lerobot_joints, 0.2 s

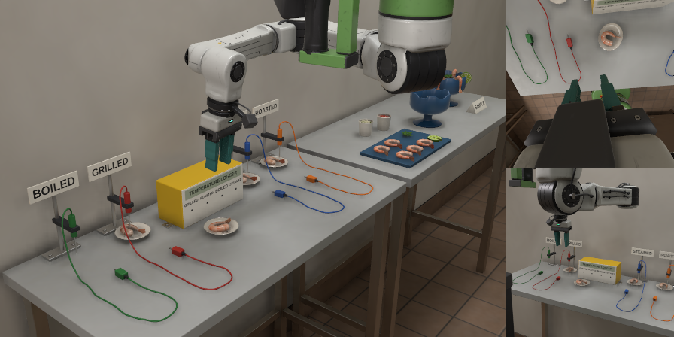R joints 31 91 -92 116 -97 87 -94, 698 169 242, 12 -1 -99, -1 -100 0, 40. Torso joints 541. Base. Camera -81 1162 759, 52 -76 -39, -83 -57 -1
{"j1.pos": 31.0, "j2.pos": 91.1, "j3.pos": -92.4, "j4.pos": 115.8, "j5.pos": -97.1, "j6.pos": 87.1, "j7.pos": -94.4, "grip.pos": 43, "t1.pos": 540.9, "forward.pos": 0.0, "left.pos": 0.0, "turn_left.pos": 0.0}

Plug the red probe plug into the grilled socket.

{"j1.pos": 27.0, "j2.pos": 88.2, "j3.pos": -96.8, "j4.pos": 112.2, "j5.pos": -104.7, "j6.pos": 83.7, "j7.pos": -92.5, "grip.pos": 41, "t1.pos": 540.9, "forward.pos": 0.2, "left.pos": 0.0, "turn_left.pos": 0.0}
